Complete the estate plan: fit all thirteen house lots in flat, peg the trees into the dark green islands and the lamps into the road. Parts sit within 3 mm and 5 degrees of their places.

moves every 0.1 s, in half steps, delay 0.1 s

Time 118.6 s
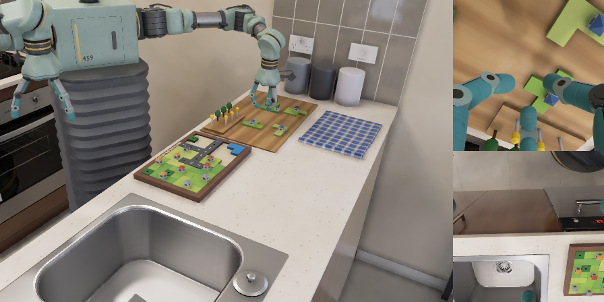C529 R391614499500600500587500550142t500418647i571541647m429541647e323574494 L547653613499600502553502415033t500525647i521488646m479488646e520588677

L556514600499502499500e471520543
L547518584
L533520562499500499500
L521522543
L509514524
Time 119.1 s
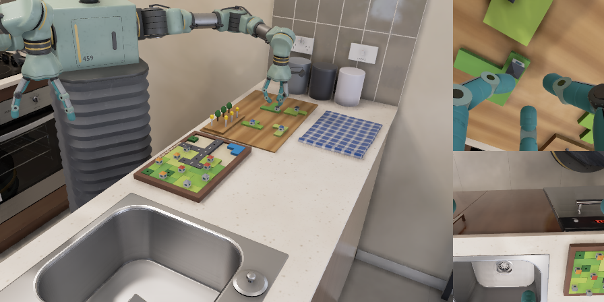C529 R391614499500600500587500550142t500418647i571541647m429541647e323574494 L560657635500600500552500415033t500525647i521488646m479488646e513592688

hold
hold
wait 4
L496496498
hold
hold
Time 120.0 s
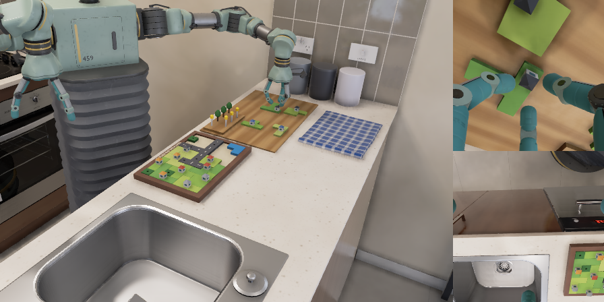C529 R391614499500600500587500550142t500418647i571541647m429541647e323574494 L561659637500600500552500415033t500525647i521488646m479488646e513592689

hold
hold
L499506501
L500516503
L500524503
L499524501t500495499i497502500m503502500
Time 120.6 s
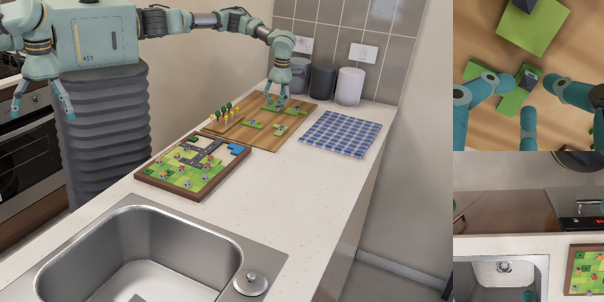C529 R391614499500600500587500550142t500418647i571541647m429541647e323574494 L561661637500600500552500415033t500525647i521488646m479488646e513592688

L499518501t500494499i496502500m509505500
L497512500t500495500i496502500
Lt500496500i496502500m504502500
Lt500496500i496502500m503502500
L497498503t500501500i496502500m499500500
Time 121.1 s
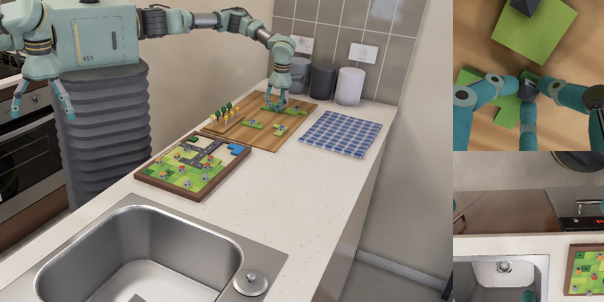C529 R391614499500600500587500550142t500418647i571541647m429541647e323574494 L561665637500600500552500415021t500519647i516490646m486491647e514592688

Lt500498499i497502498m504503498
Lt500496498i496503497m507504496
Lt500497499i498501498m504502498
Lt500496499i498501499m504502499
L497492500i497501499m503503499
